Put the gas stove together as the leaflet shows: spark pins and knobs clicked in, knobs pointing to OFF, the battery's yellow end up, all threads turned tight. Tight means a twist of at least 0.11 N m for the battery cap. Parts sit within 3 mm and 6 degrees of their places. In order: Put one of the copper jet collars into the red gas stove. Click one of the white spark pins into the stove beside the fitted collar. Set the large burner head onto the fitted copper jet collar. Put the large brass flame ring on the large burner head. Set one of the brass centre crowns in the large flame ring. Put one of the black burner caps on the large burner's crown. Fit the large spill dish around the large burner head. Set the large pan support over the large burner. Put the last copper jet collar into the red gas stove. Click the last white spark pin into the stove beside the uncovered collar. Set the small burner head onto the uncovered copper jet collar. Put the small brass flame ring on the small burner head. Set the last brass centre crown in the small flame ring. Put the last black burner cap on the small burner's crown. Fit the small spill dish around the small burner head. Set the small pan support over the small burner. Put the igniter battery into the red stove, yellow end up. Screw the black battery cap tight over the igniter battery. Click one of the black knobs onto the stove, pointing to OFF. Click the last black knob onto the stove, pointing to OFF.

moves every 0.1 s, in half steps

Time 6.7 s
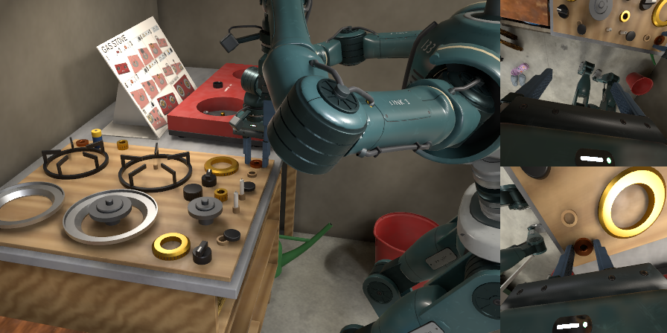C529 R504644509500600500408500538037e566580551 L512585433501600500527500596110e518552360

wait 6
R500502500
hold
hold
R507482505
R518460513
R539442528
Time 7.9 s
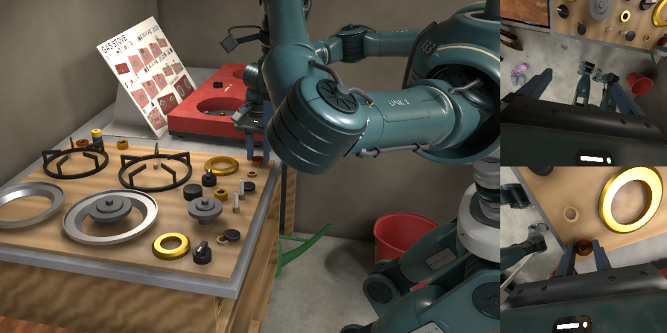C529 R505642510500600500408500538032e567578554 L512585433501600500527500596110e518552360

R564442544
R580450556
R587458561500502498500
R587464563
R589466562
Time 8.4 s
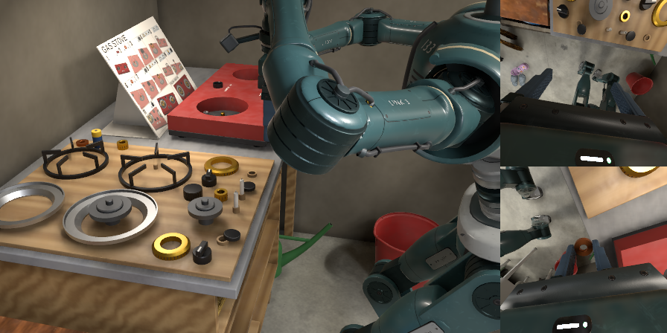C529 R523629523499600500408499539032e584572572 L512585433501600500527500596110e518552360

R591472562
R592476564
R592482564
R587488561500502500500
R569492547
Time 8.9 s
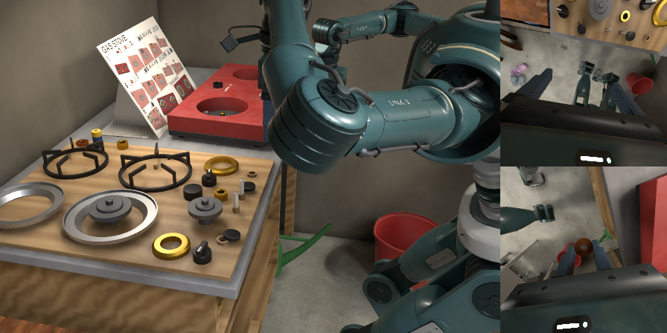C529 R550622541499600500408499540032e610569585 L512585433501600500527500596110e518552360

R546496533
R523498516
hold
R502500500
R500500500
hold
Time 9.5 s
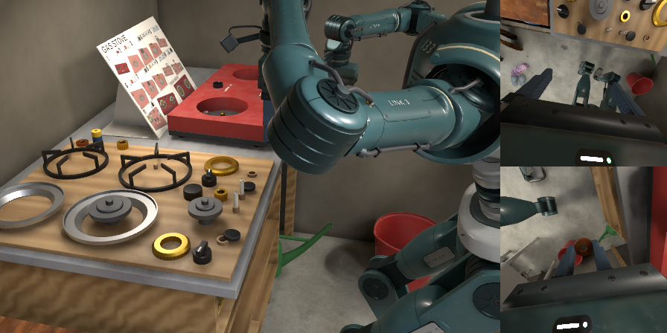C529 R556622545499600500408499540032e618569587 L512585433501600500527500596110e518552360

B502499505
B504498514
L498500500 B506497524
B508497534
B511496543
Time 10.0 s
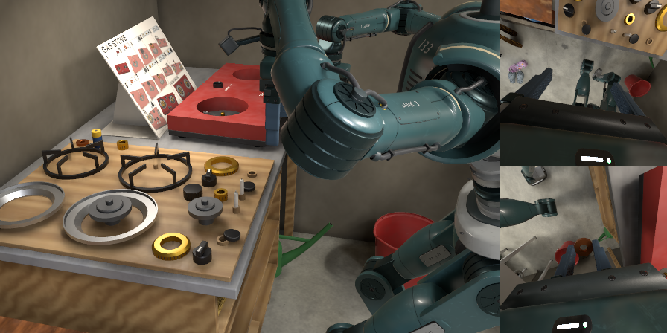C529 R550622544499600500406499535032e608569589 L512585429501600500522500598110e522552356

B514495552
B516494560
B517493566
B518493572
B519492577
